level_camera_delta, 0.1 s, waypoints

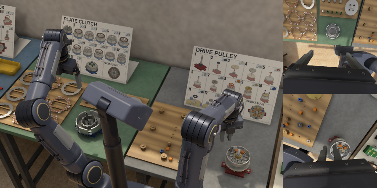R 268 1275 1035, 0 100 0, 99 0 14, 20. L -373 1076 1198, 0 100 0, 93 0 -37, 110. Base. Camera 1432, -4 70 72, 100 6 0

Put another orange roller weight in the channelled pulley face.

R450510510500504500500 L499500500500500500500 B500500500
